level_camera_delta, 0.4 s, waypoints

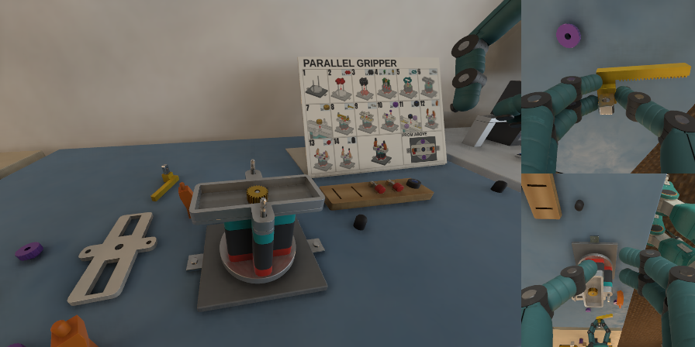R 210 27 178, -31 95 -5, 23 2 -97, 20, tips 0 -19 145, 12 18 147, -12 18 147. L -358 187 117, -1 100 0, 52 0 -85, 12, tips 0 15 145, 12 -14 146, -12 -15 147. Base. Head -9 30. Camera 250, 0 51 86, 100 0 0

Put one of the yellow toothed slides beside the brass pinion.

R500500500500500500501t500500500i500500500m500500500 L608390521500448500488t500495498i500503499m500505498 B500500500 E501500
